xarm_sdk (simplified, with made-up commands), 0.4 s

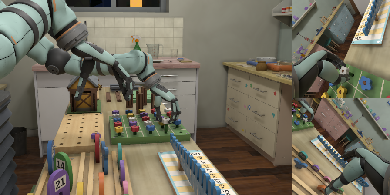R 430 -184 198, 0 0 -100, 100 0 0, 81, tips 13 -10 103, 18 89 104, 3 90 105. L 631 123 46, 0 0 -100, -88 48 0, 20, tips 13 -23 105, 20 -55 105, 6 -56 105. Base. Camera 424 -813 334, 15 96 -22, 99 -15 0
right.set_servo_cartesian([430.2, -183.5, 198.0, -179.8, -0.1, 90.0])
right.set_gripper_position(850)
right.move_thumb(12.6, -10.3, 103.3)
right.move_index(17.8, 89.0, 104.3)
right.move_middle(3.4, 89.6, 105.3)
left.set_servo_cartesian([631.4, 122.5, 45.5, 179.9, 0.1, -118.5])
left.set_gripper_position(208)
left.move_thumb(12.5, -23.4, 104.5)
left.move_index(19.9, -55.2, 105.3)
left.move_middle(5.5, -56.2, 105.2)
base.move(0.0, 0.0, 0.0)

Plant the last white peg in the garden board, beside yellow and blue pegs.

right.set_servo_cartesian([430.1, -183.4, 198.0, -179.8, -0.1, 90.0])
left.set_servo_cartesian([631.7, 122.7, 25.1, 179.8, 0.1, -119.5])
left.set_gripper_position(52)
left.move_thumb(13.5, -35.1, 101.6)
left.move_index(19.0, -49.3, 103.6)
left.move_middle(5.4, -52.1, 104.2)
base.move(-0.1, 0.1, 0.0)
